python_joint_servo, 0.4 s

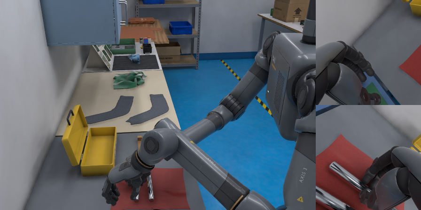R joints 26 12 -53 89 1 -68 50, 551 46 783, -1 0 -100, 97 24 -1, 12, tips 18 37 122, 25 65 123, 6 66 124, -14 64 121. L joints 8 31 -20 118 14 -80 34, 549 223 884, -1 -1 -100, -100 -2 1, 32, tips 17 -23 124, 26 -71 125, 6 -71 124, -15 -71 121. Torso joints 666. Base. Camera 351 889 1495, 13 -89 -43, -99 -14 -1
right.servo_j([0.453, 0.215, -0.928, 1.551, 0.018, -1.187, 0.868])
right.gripper.move(0.012)
right.move_thumb(0.018, 0.037, 0.122)
right.move_index(0.025, 0.065, 0.123)
right.move_middle(0.006, 0.066, 0.124)
right.move_ring(-0.014, 0.064, 0.121)
left.servo_j([0.140, 0.548, -0.354, 2.058, 0.248, -1.391, 0.598])
left.gripper.move(0.032)
left.move_thumb(0.017, -0.023, 0.124)
left.move_index(0.026, -0.071, 0.125)
left.move_middle(0.006, -0.071, 0.124)
left.move_ring(-0.015, -0.071, 0.121)
torso.move(0.666)
base.move(0.000, 0.000, 0.000)

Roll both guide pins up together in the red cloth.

right.servo_j([0.502, 0.291, -0.853, 1.566, 0.166, -1.153, 0.719])
right.gripper.move(0.032)
right.move_thumb(0.017, 0.023, 0.124)
right.move_index(0.026, 0.070, 0.125)
right.move_middle(0.006, 0.070, 0.125)
right.move_ring(-0.015, 0.071, 0.121)
left.servo_j([0.182, 0.469, -0.467, 1.940, 0.141, -1.330, 0.659])
left.move_index(0.025, -0.071, 0.125)
